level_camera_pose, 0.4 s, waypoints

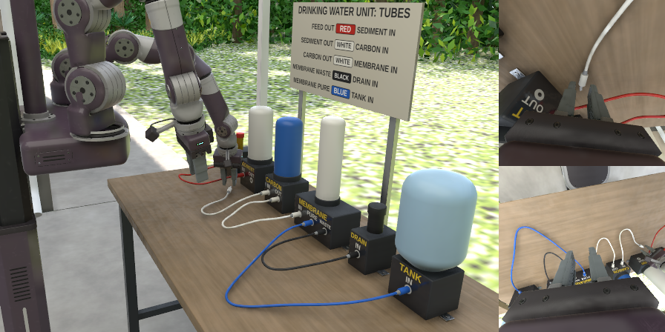R -115 382 1078, 10 95 28, -48 -20 86, 28. L -60 591 1582, 4 96 27, -99 0 14, 25. Base. Camera 636, 1 32 95, 100 -2 0
R471596520510595528452480586028 L485648646504596527401500514025 B500500500

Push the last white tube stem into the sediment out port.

L485653643508590542402500518025
